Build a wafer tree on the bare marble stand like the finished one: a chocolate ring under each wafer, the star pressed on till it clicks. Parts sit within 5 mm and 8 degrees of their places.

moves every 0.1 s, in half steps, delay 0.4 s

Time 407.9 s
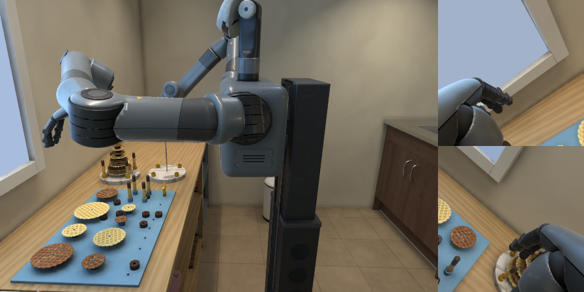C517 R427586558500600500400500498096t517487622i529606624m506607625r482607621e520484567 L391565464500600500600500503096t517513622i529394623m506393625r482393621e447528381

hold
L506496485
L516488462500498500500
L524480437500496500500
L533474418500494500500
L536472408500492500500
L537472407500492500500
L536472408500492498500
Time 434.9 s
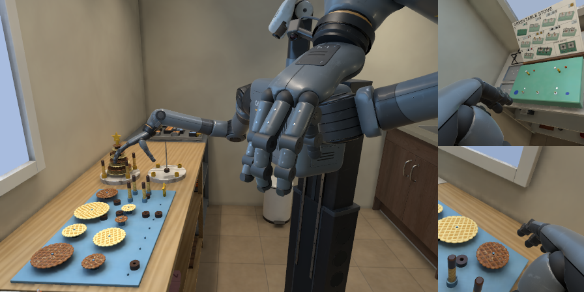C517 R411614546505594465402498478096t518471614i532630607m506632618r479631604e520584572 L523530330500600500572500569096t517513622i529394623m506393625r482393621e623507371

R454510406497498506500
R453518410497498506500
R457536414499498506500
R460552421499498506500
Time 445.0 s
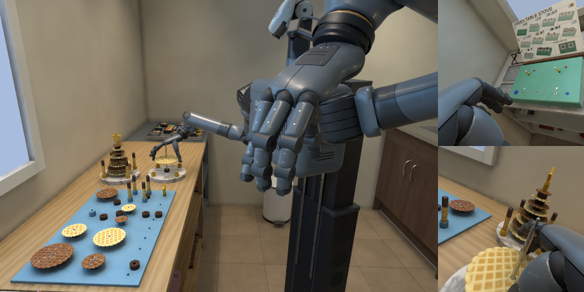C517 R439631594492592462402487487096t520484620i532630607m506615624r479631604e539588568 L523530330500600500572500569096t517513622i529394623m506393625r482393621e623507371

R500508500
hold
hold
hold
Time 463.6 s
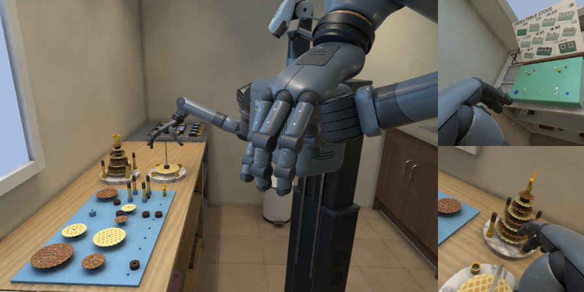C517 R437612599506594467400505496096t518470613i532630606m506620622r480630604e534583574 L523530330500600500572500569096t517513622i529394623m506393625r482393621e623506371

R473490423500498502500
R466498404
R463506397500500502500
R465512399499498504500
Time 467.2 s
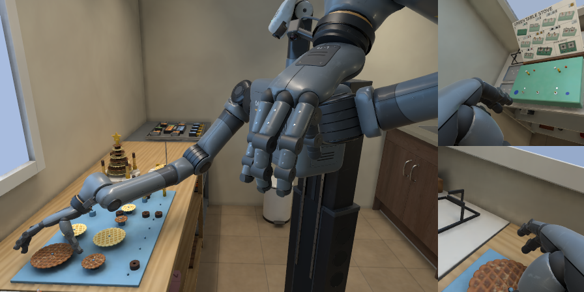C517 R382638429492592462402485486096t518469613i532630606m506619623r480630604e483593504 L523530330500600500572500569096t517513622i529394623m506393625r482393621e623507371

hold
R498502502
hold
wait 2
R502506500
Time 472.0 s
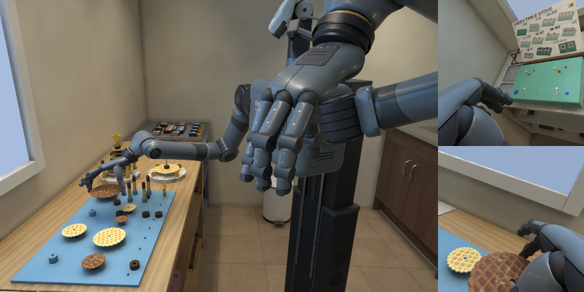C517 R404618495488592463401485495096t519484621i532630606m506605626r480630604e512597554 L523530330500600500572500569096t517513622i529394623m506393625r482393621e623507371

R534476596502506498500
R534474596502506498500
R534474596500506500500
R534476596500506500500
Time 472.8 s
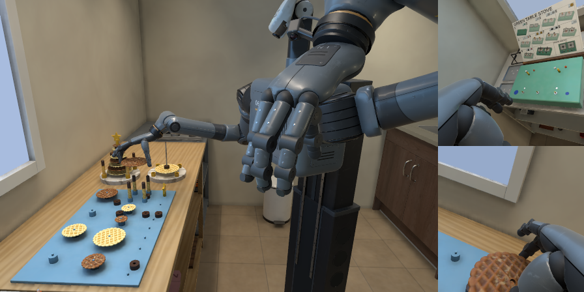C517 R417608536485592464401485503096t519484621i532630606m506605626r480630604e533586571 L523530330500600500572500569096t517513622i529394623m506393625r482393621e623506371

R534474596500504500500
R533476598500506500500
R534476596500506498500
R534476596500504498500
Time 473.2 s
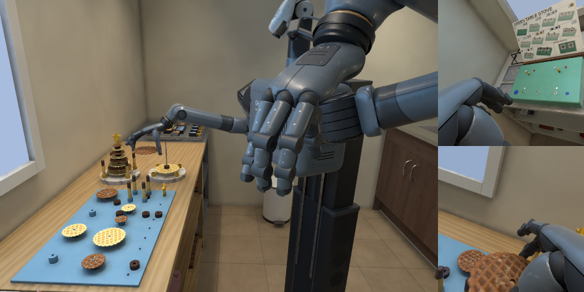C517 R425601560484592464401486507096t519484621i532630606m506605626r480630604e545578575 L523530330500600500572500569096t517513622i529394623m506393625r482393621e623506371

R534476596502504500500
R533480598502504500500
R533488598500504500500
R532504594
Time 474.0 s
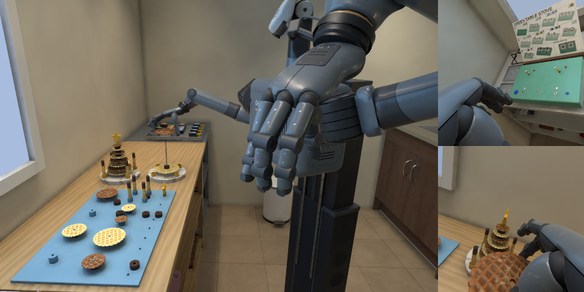C517 R439593604482592465402485513096t519484621i532630606m506605626r480630604e549572578 L523530330500600500572500569096t517513622i529394623m506393625r482393621e623506371

hold
hold
hold
hold
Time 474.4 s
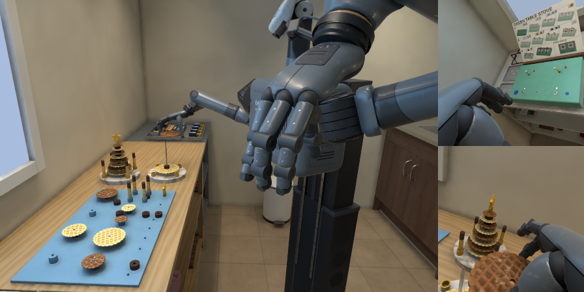C517 R441600612482592465402486514096t519484621i532630606m506605626r480630604e547573578 L523530331500600500572500569096t517513622i529394623m506393625r482393621e623506371

hold
R497500483
R493500467
R491502456500500502500
R488502450
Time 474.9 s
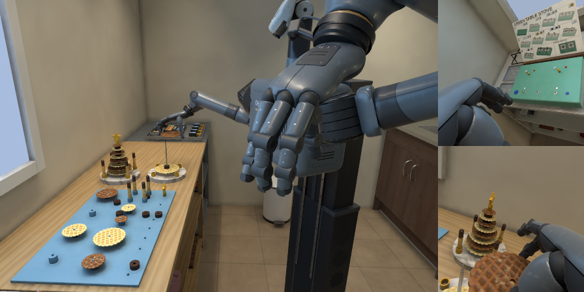C517 R442600612482592466402486514096t519484621i532630606m506605626r480630604e548573578 L523530330500600500572500569096t517513622i529394623m506393625r482393621e623506371

R488502448502500502500
R490502450
R492504460e511502496
R494508473
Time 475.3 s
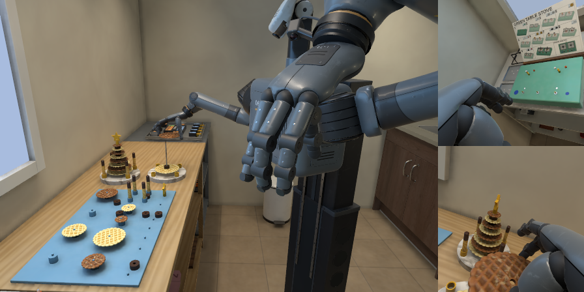C517 R440600604481592466402485514096t519484621i532630606m506605626r480630604e550575576 L523530330500600500572500569096t517513622i529394623m506393625r482393621e623506371

R496510487
R498512498
R500516500
R500518500
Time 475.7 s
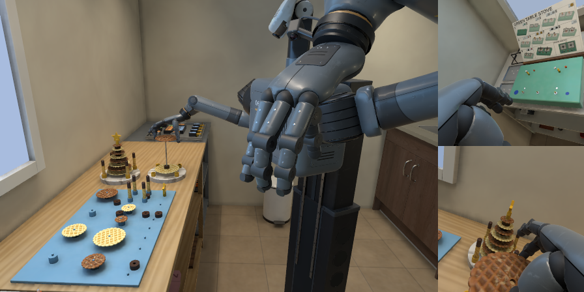C517 R438601595481592467402485514096t519484621i532630606m506605626r480630604e553576575 L523530330500600500572500569096t517513622i529394623m506393625r482393621e623506371

R500518500
R500520500
R500526500
R500532500
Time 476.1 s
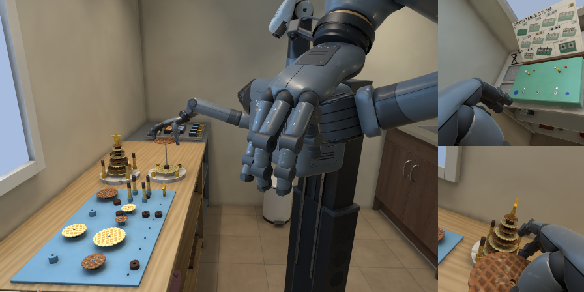C517 R438604593481592467402484514096t519484621i532630606m506605626r480630604e553577574 L523530330500600500572500569096t517513622i529394623m506393625r482393621e623506371

R500532502
R500528502
R500518500
hold
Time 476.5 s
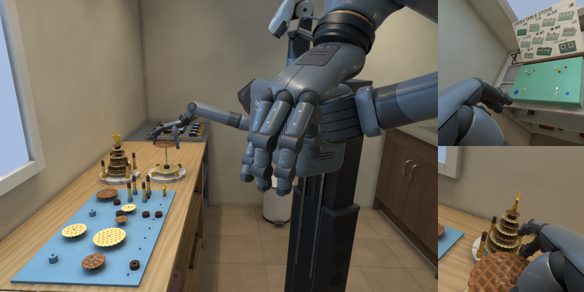C517 R438610593480592467402484514096t519484621i532630606m506605626r480630604e553579573 L523530330500600500572500569096t517513622i529394623m506393625r482393621e623506371

hold
hold
hold
hold
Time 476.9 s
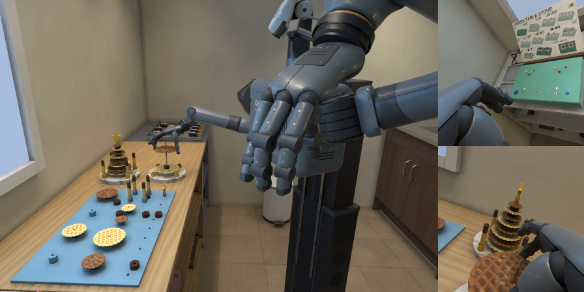C517 R438615594480592467402484514096t519484621i532630606m506605626r480630604e552580572 L523530330500600500572500569096t517513622i529394623m506393625r482393621e623506371

R502498498
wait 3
R500518502
R497538504
R498554502500500502500
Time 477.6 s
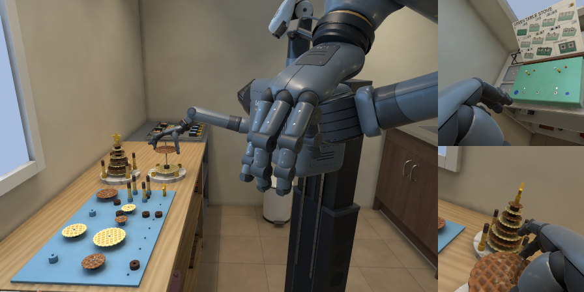C517 R438614593480592467402484514096t519484621i532630606m506605626r480630604e553580572 L523530330500600500572500569096t517513622i529394623m506393625r482393621e623506371

R498560502
R498560500
R500554502
R500538502
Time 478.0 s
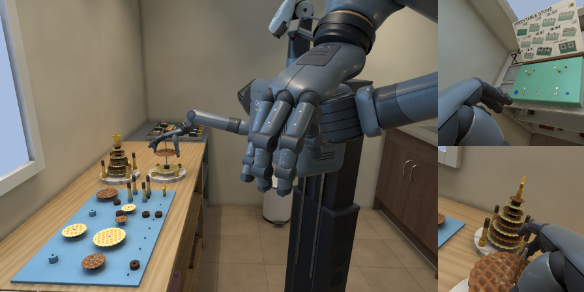C517 R438622594480592466402484514096t519484621i532630606m506605626r480630604e552583570 L523530330500600500572500569096t517513622i529394623m506393625r482393621e623506371

R500522502
hold
hold
hold
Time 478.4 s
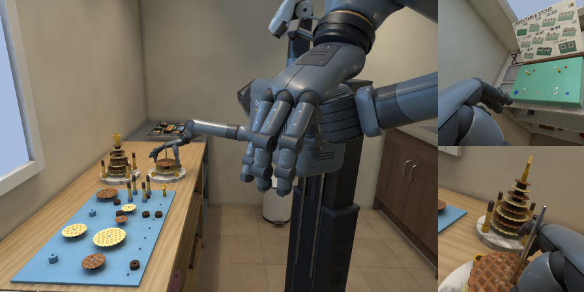C517 R437633594480592466402484514096t519484621i532630606m506605626r480630604e550586568 L523530330500600500572500569096t517513622i529394623m506393625r482393621e623506371

Rt500503501m500497501
Rt500501500m500500501
Rt500499500m500501500
Rt500498499m500502499
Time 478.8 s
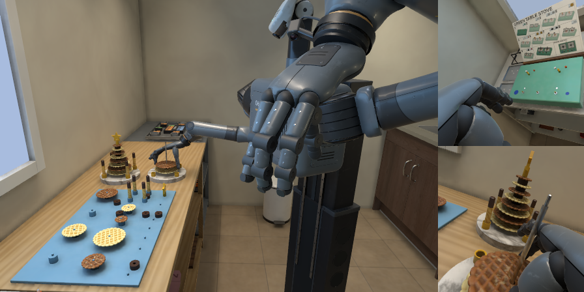C517 R437634594480592466402483514096t520484621i532630606m506605626r480630604e550586568 L523530330500600500572500569096t517513622i529394623m506393625r482393621e623506371

Rt500497498m500502498
Rt500496498m500503498
Rt499492495m500509494
Rt498492496m500511493
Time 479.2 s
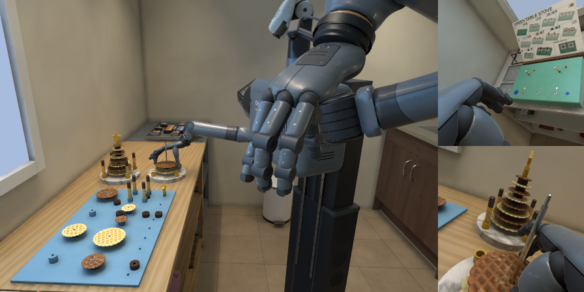C517 R438634594480592466402483514096t520482620i532630606m506607626r480630604e550586568 L523530330500600500572500569096t517513622i529394623m506393625r482393621e623506371

Rm500510494
R500486500t498495498m500505496
R501462504t498498499m500502498
R503434507i500498502r500499501
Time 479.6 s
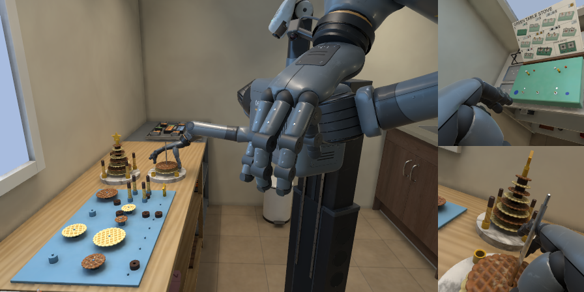C517 R437634594480592466402484514096t520478618i532630606m506612622r480630604e550586568 L523530330500600500572500569096t517513622i529394623m506393625r482393621e623506371

R501408506500498498500i500497503r500497503
R498400488i499496504r500496504
R494408459500498498500i499496504r500496504
R488430431501496496500i499495504r500496504
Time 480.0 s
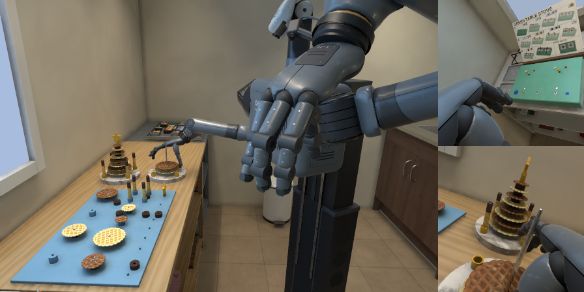C517 R438626595480592467402484514096t517473615i532629607m506620617r480630604e551584569 L523530330500600500572500569096t517513622i529394623m506393625r482393621e623506371

R484456408i499495503r500496504e507488507
R483480410498498498500i499495503r501495504
R488494431498498498500i500496503r500495503
R492500458
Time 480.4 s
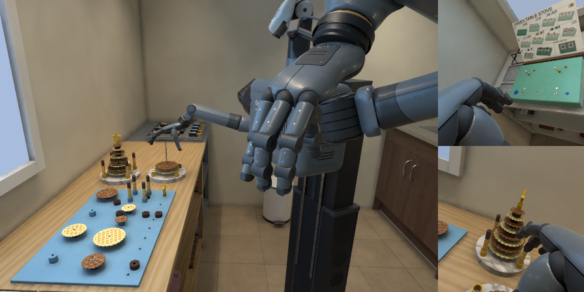C517 R437608589482593467402485513096t517473615i531625611m506620617r480626608e553579573 L523530331500600500572500569096t517513622i529394623m506393625r482393621e623506371

R496502485500498500500
hold
R500500500
hold
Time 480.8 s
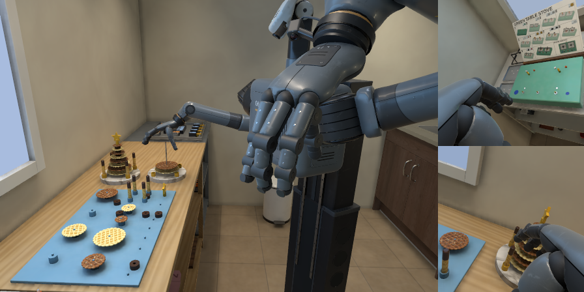C517 R434604572484593467401487511096t517473615i531620615m506620617r481620613e553578573 L523530330500600500572500569096t517513622i529394623m506393625r482393621e623507371

Rt500501500m500499500
Rt500503502i500496503m500485504r501491503
Rt500507504i499492506m500448494r504458503
Rt500510505i499488507m500432472r506428479
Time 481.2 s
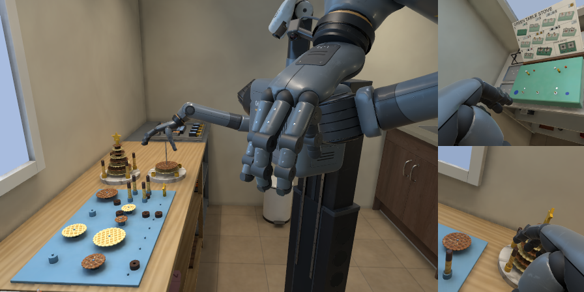C517 R434604571484593467401487510096t517473615i530619616m506620617r481620613e553579573 L523530330500600500572500569096t517513622i529394623m506393625r482393621e623507371

Rt500510504i499489505m500444457r505434455
Rt500507503i499493503m500474469r502463456
Rm500493486
Rm500498493
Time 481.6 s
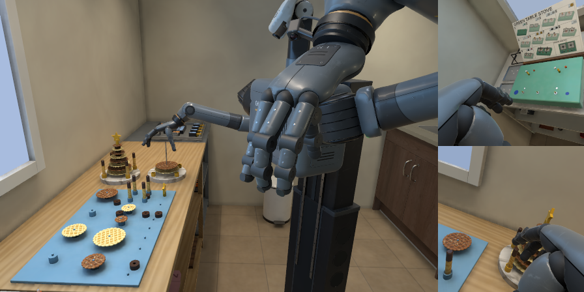C517 R434604571484593467401487510095t517480619i530612621m506571611r485577615e553579573 L523530330500600500572500569096t517513622i529394623m506393625r482393621e623507371

Rr500500494
hold
R500502488t500505502i500495502
R500508464t500511502i499489501
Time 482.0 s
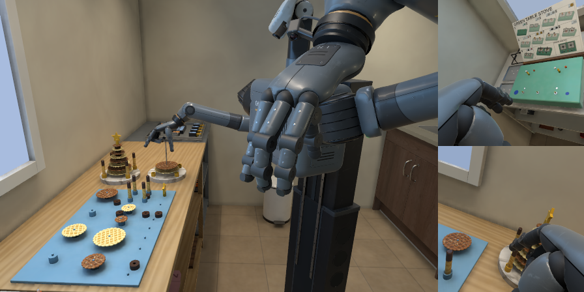C517 R434604571484593467401487510072t517487622i529606624m506545579r487540571e553579573 L523530330500600500572500569096t517513622i529394623m506393625r482393621e623507371

R498512437t500511502
R493516414500500498500t500510501i499489500
R493520404498498498500t500511500i499489500
R491520401498496498500t500509500i499489500
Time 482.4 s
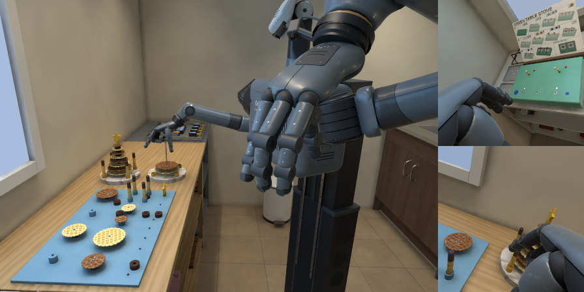C517 R434605568484593467401487510064t517491623i528600625m506544575r487541567e554579572 L523530331500600500572500569096t517513622i529394623m506393625r482393621e623507371

R491518401501496496500t500509500i500496500
R491520401501498496500t500503500i500497500
R493520400499498496500t500502500i500498500
R493520400499496496500t500501500
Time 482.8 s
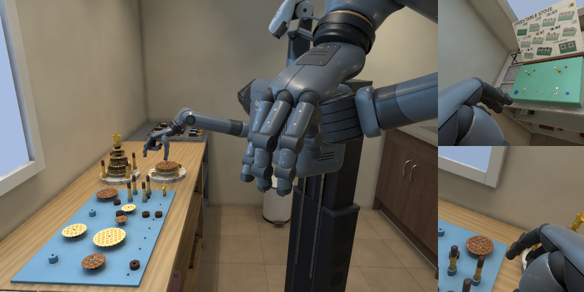C517 R433609547486593466401489509043t517505624i527585625m506544575r487541567e552584569 L523530330500600500572500569096t517513622i529394623m506393625r482393621e623507371

R495518400501496496500
R497520400501496494500
R499520401501496494500i500497500
R501520403499496496500t500510499i499487498m500500498r500500498
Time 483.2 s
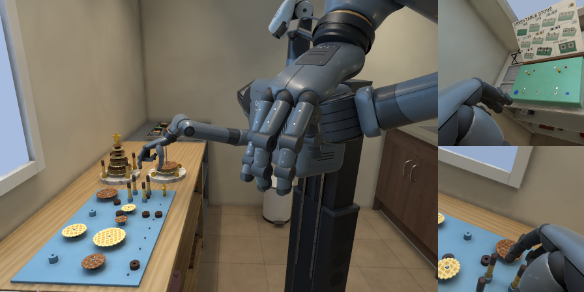C517 R432613528490594466401492507038t517509624i527583625m506544575r487541567e548589566 L523530330500600500572500569096t517513622i529394623m506393625r482393621e623507371

R503520401499496496500t499501500i500501500m500499500r500499500
R505520400501496494500i500504500r500500501
R507520402501496494500m500500501
R507520402499496496500
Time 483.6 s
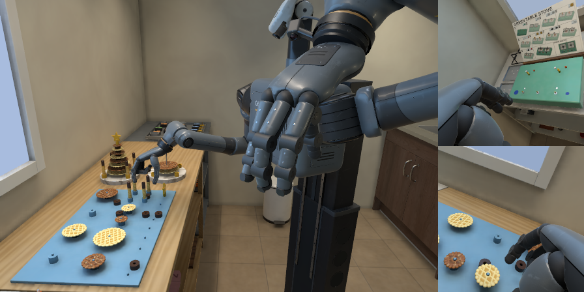C517 R432618505494594467400495505036t517510624i527580625m506544575r487541566e539596560 L523530330500600500572500569096t517513622i529394623m506393625r482393621e623507371

R509520402499496496500
R511520401499496496500
R511520401501496496500
R511520401501496496500
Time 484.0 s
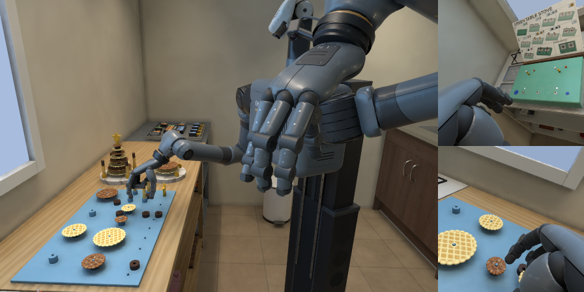C517 R434622483499594467400499502035t517511624i527582625m506543575r487540567e531602550 L523530330500600500572500569096t517513622i529394623m506393625r482393621e623507371

R513520403499496494500e468510446
R513520403
R513524405500498498500
R512526407500498498500e467502454
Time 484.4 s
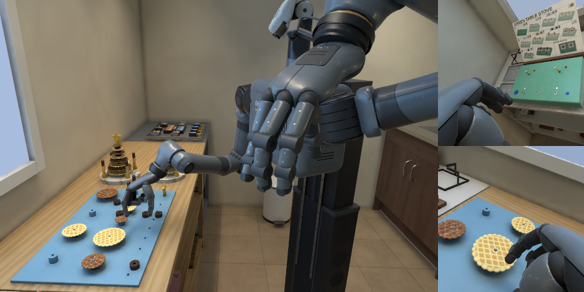C517 R438627459503595468400503499036t517511624i527582625m506544575r487541567e523608535 L523530330500600500572500569096t517513622i529394623m506393625r482393621e623507371

R510526421e460496474
R506528446e476496482
R504522472498500500500
hold
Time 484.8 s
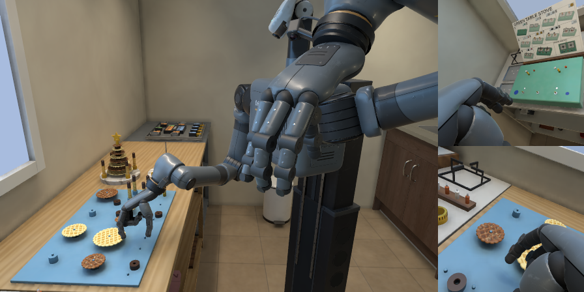C517 R441632437506595468400505497036t517511624i527582625m506544575r487541567e516609523 L523530330500600500572500569096t517513622i529394623m506393625r482393621e623507371

hold
hold
hold
R497510491t500505499i499494500
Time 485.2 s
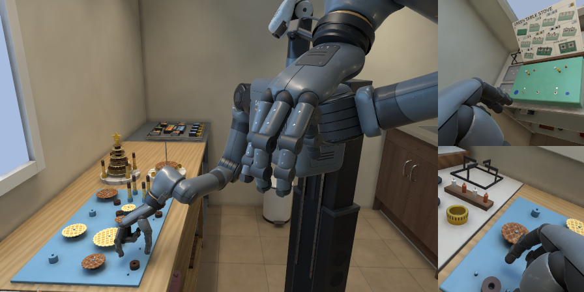C517 R443637429506594468400505497036t517511624i527582625m506544575r487541567e513609520 L523530330500600500572500569096t517513622i529394623m506393625r482393621e623506371

R498520484t500510499i499489500
R499524482t500511500i499488500e486498498
R498524488t500510500i499488500e485496504
R499520496t500509500i499495500e493498503
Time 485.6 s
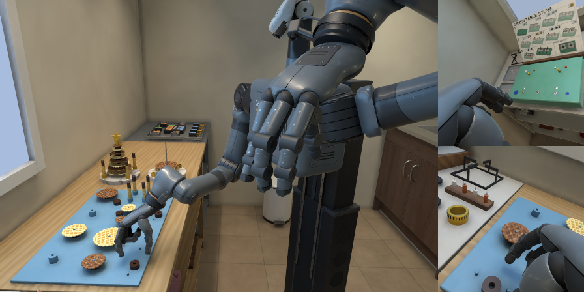C517 R443637429506594468400505497036t517511624i527582625m506544575r487541567e513609520 L523530330500600500572500569096t517513622i529394623m506393625r482393621e623506371

R500514500t500503500i499495500
R500508500t500503500
R500502500t500500499
Rt501505499i500495499m500500499r500500498
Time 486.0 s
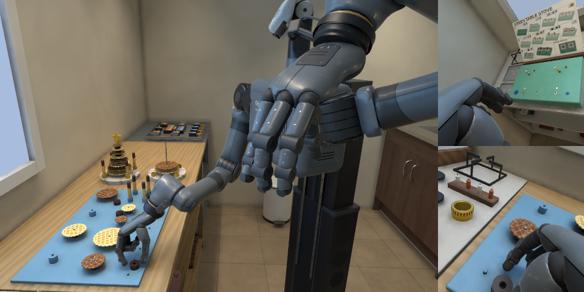C517 R442643426506594468400505497015t517524624i525567625m506544575r487541567e511608519 L523530330500600500572500569096t517513622i529394623m506393625r482393621e623506371

Rt501508498i499491497m500500497r500500497
Rt501507499i500494498
Rt501504499i500498499m500500497r500500497
Rm500500497r500500497
Rm500500497r500500497
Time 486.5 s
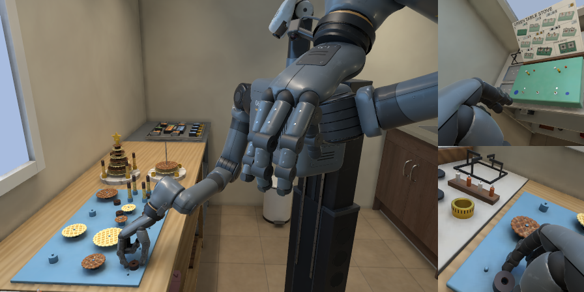C517 R442644426506594468400505497013t517525623i525565625m506544574r487541566e511608519 L523530330500600500572500569096t517513622i529394623m506393625r482393621e623506371

Ri500496499m500500497
hold
hold
R500496500
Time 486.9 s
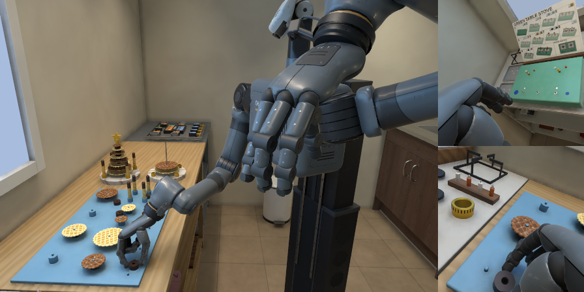C517 R442644426506594468400505497013t517526623i525566625m506544570r487541562e511608519 L523530330500600500572500569096t517513622i529394623m506393625r482393621e623506371

R500490500
R500482500
R501476506
R497468532
R494462562
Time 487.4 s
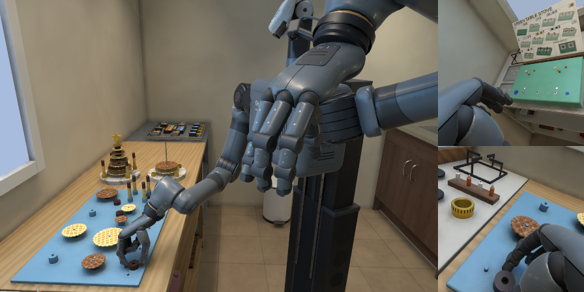C517 R442643426506594468400505497013t517526623i525565625m506544568r487541561e511608519 L523530330500600500572500569096t517513622i529394623m506393625r482393621e623506371

R492464588
R491466600t500504500i500495499r500501499
R490470606m500500499e519486576
R490472606t500505499i500494499r500501499
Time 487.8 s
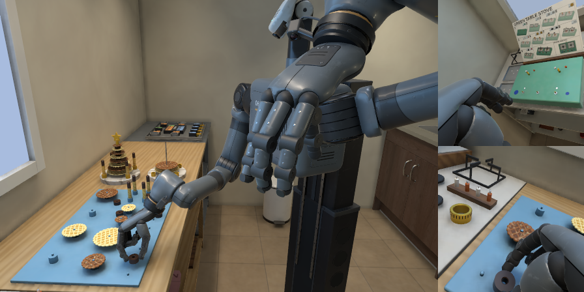C517 R442637431506594467400505497013t517526623i525565625m506544568r487541561e512608524 L523530330500600500572500569096t517513622i529394623m506393625r482393621e623506371

R490472604i500496499m500500498r500501499
R490472604502500500500m500500499r500500499
R490474604i500495499
R490474604t501506499i499493498m500500499r500500499
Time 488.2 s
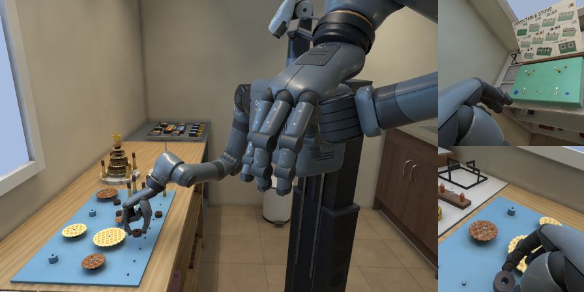C517 R439630453506594467400505497013t516525623i525565625m506544568r487541560e517606540 L523530330500600500572500569096t517513622i529394623m506393625r482393621e623507371

R492472604t501507499i499492498m500501498r500501498
R494472604t501508498i499491497e534462558
R494474604t502510498i499491497m500501498
R494474604r500500499
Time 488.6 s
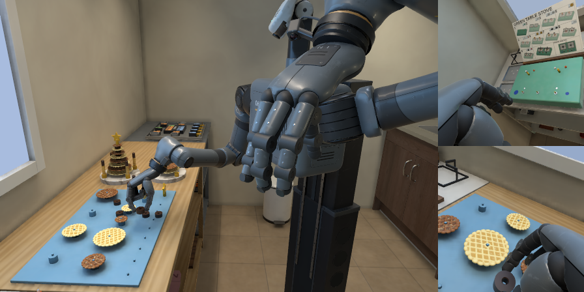C517 R436624476506594468400505497012t516526623i525565625m506544566r487542559e523600554 L523530330500600500572500569096t517513622i529394623m506393625r482393621e623507371

R496474605
R498472605
R500474605502500500500
R500474605
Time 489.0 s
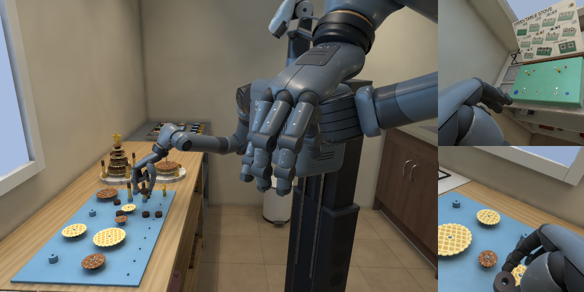C517 R434618499506594467400506497012t516526623i525564624m506545564r486543557e531592565 L523530330500600500572500569096t517513622i529394623m506393625r482393621e623506371

R502474604
R502474604
R504474606
R504474606
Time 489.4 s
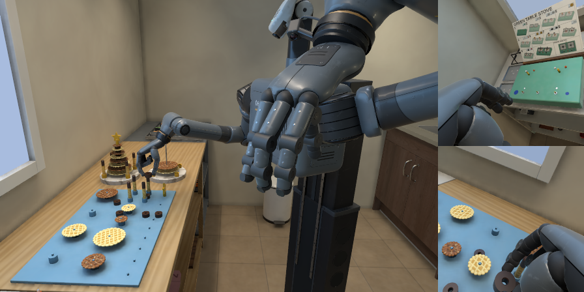C517 R433612523506594468400505497012t516526623i525564624m506545564r486543557e538585572 L523530330500600500572500569096t517513622i529394623m506393625r482393621e623506371

R506474604
R506472604
R508474604
R508474604502500500500
